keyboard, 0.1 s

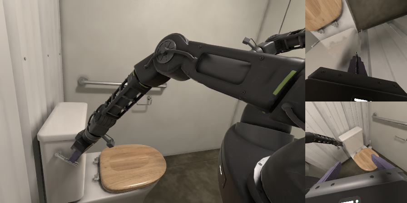R 332 40 721, -78 62 6, 10 3 99, 110. L -278 453 534, -52 85 13, -24 0 -97, 5. Camera 1163, 4 29 96, 99 -13 0

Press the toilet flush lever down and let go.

L> r5 z2
